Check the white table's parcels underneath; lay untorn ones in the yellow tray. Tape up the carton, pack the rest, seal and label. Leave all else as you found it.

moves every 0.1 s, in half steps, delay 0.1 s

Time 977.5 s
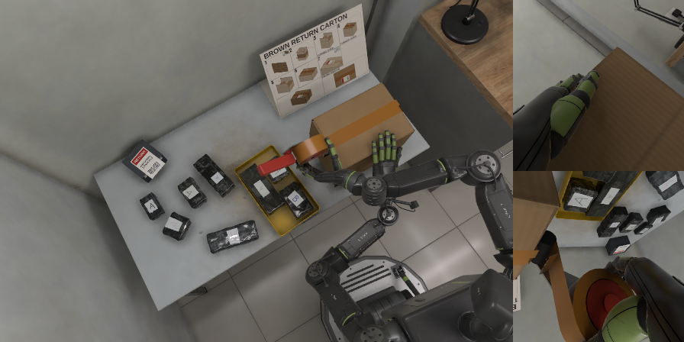C573 R533793351455493589436572473096t514498625i520611619m503614621r487611620l472608600e641771328 L589832361481554582485581443030t555396574i527357597m504347602r483356598l460376584e537836257

R502524504504502493500i500491503r503486504 Li500512512l500501501
R501530503502502492500
R501530503503502490500 Li500511511
R501532503505502491500e490502497 Ll500502502
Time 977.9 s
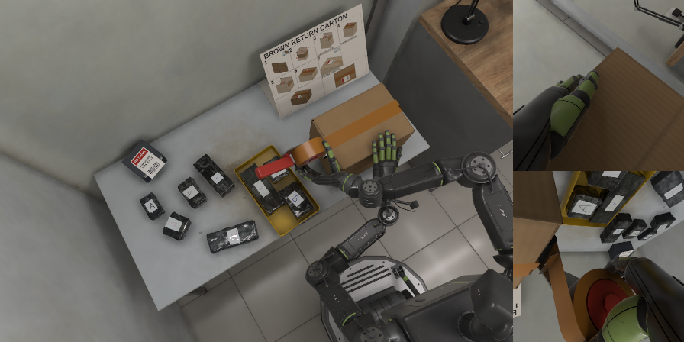C573 R532798351455494589439575475096t513498625i520612619m503614621r487611620l472608600e639773327 L589832361481554582484581443029t555396574i527357598m504347602r483356598l460376584e537836257

R501534503505502491500r503487503e490502497 Ll500501501
R501534503503502490500e490508497 Ll500502501
R501536503503502490500 Li500510510l500501500
R501532503505500491500
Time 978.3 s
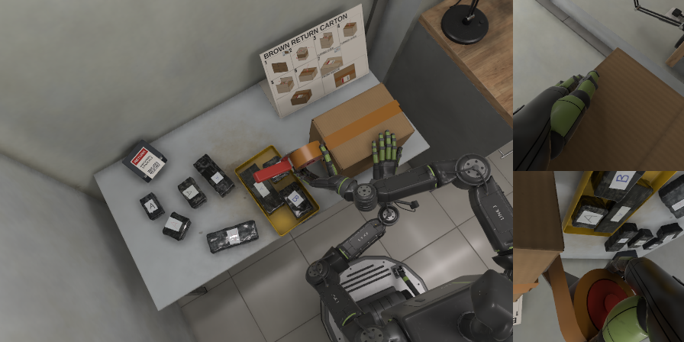C573 R530805350456494589443579477096t513498625i520612619m503614621r487611620l472608600e636775326 L589832361481554582484581443029t555396574i527358598m504347602r483356598l460377585e537836257

R502524504504500493500t497527501r503485504 Li500510509l500500499
R505512503 Li500510509l500500499
R507504504502502497500 Li501509509l500500498
Li501509509l500500498
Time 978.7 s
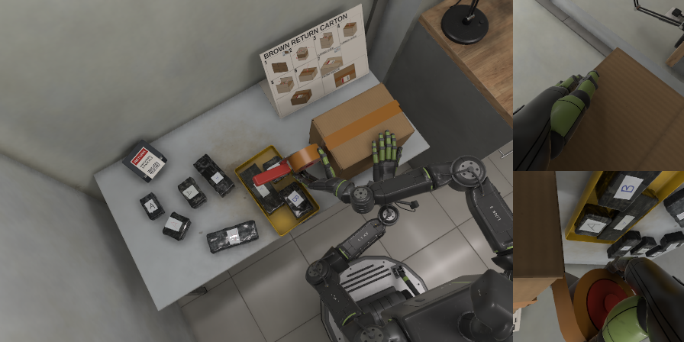C573 R530810350455493589445581478096t513498625i521612619m503614621r487611620l472608600e635778326 L589832361481554582484581443029t555396574i526359598m504347602r483356598l460377585e537836257

Ll500500498
R504498505 Li501508509l500499497
R497496501 Ll500499497
R485494494 Ll500498495
R474492485 Li501508509l500498496
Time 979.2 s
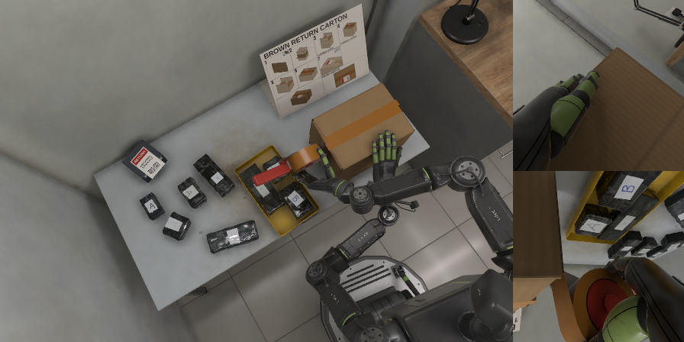C573 R529810350455493589445581479096t514498625i521612619m504614621r487611620l472608600e634778326 L589832361481554582484581443030t555396574i527355596m504347602r483356598l460376583e537836257

R467490481t498527501i498490503m500486502r501486504 Ll500498495
R469490482 Ll500498496
R477490484 Ll500498495
R489494491 L496522500i501510511l500498495
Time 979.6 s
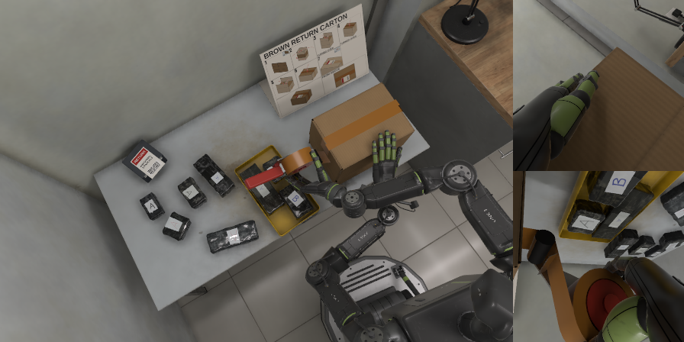C573 R523808347456493589446582479096t514498625i521611619m504614621r488611620l472608600e627778322 L589832361481554582485581443031t555396574i527354594m504347602r483356598l460374581e537836257

Ll499498494
Li501511511l499498495
R501496498 Ll499499495
R501492498t499527501i498490503r502487503 Li501512512
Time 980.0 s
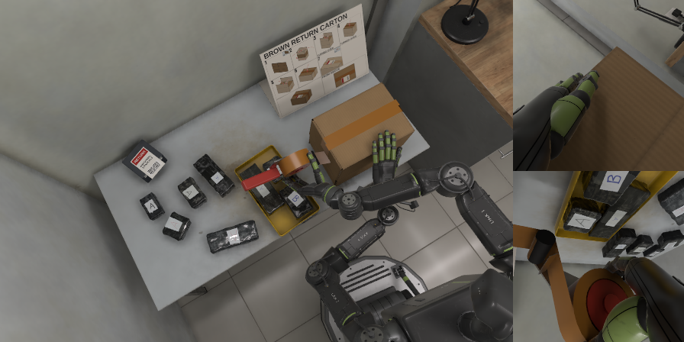C573 R521808346456493589446582479096t514498625i521611619m504614621r488611620l472608600e626778322 L589832361481554582485581443031t555396574i527354594m504347602r483356598l459372578e537836257

R501472498 L497512498i501513512l500501499
R503446499 L497506498l501503505
R502412501498498503500 L497496498l501504508e491492507
R502386504497498505500r501486504 L498484496l501504507e490490508
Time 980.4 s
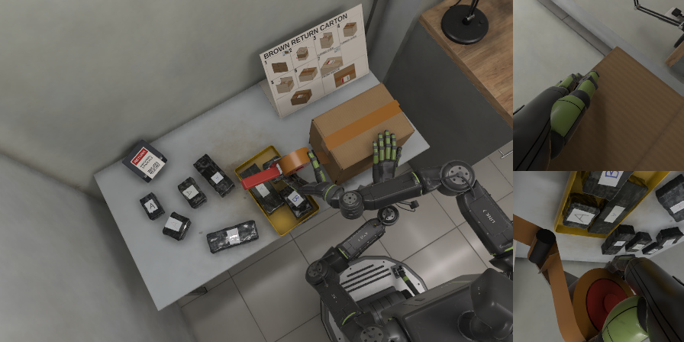C573 R521802346456493589446582479096t515498625i521611619m504614621r488611620l472608600e626775322 L589832361481555582485581443029t555396574i527358597m504347602r483355598l459372576e536836257

R503370506497496510500 L498476496i499508509l500502503e494490510
R505370508495496513500 L499470497i498505506l500502503e495488509
R513376513494496515500t498527502r502488503 L500466496e497488510
R527390518493496517500 L503464495i499494494e497490510
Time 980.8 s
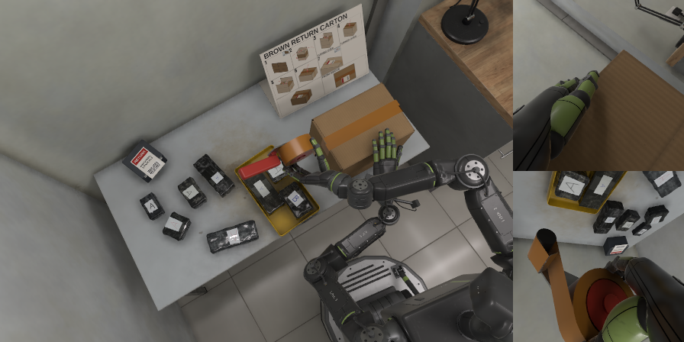C573 R521777347454494588442578475096t515498625i521611619m504614621r487611620l472608600e629762322 L589828360481556581485580441024t555396574i527367607m504347602r483356598l460376583e535834259

R556424531491496520500 L502470489i500492493e493492508
R583454544488496523500 L497472485i500492492
R604476557487498525500 L494480475i500495494
R613486560488498528500 L487484467i500497496
